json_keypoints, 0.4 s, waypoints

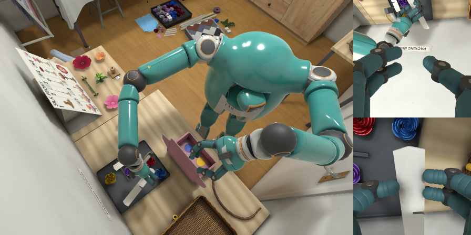R 562 -297 133, 8 27 -96, 29 92 28, 26, tips 0 -23 130, 12 20 131, -12 20 131. L 514 -132 468, 23 -56 -80, 77 61 -20, 26, tips 0 22 146, 12 -20 146, -12 -20 146. Base. Camera 674 -187 1050, -43 -8 -90, -32 94 7
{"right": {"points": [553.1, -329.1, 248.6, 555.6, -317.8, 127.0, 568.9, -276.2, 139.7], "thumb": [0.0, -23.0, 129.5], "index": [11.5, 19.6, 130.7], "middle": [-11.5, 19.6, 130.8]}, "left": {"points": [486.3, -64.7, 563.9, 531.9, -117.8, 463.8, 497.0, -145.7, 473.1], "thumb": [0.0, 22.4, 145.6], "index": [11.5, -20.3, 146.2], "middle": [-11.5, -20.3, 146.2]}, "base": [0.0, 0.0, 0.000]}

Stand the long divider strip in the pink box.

{"right": {"points": [539.7, -323.9, 321.0, 550.9, -263.8, 216.6, 549.5, -239.2, 235.1], "thumb": [0.0, -17.1, 126.6], "index": [11.5, 14.6, 128.6], "middle": [-11.5, 15.1, 129.1]}, "left": {"points": [529.4, -80.7, 530.2, 576.2, -126.7, 427.1, 558.4, -164.5, 446.1], "thumb": [0.0, 22.3, 145.7], "index": [11.5, -20.6, 146.3], "middle": [-11.5, -20.6, 146.3]}}
